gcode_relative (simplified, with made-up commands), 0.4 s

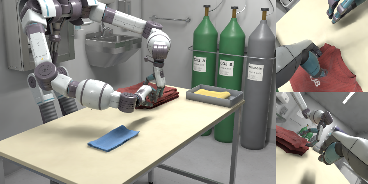R 749 -42 90, 0 74 -68, 0 68 74, 7, tips 21 44 153, 30 72 155, 6 72 155. L 625 115 87, -66 1 -75, -75 1 66, 52, tips 21 -21 153, 30 -94 155, 5 -94 154. Base. Camera 1875 -1728 764, -56 78 -29, 81 58 0

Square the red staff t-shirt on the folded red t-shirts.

T1 G91 G1 X0.0 Y0.0 Z0.0 A0.0 B0.0 C0.0 S7.1
T2 G91 G1 X6.2 Y0.4 Z5.8 A0.2 B3.2 C0.2 S43.0
T2 M100 (thumb) 0.2 -0.9 0.1
T2 M100 (index) 0.0 2.4 0.0
T2 M100 (middle) 0.0 2.5 0.0
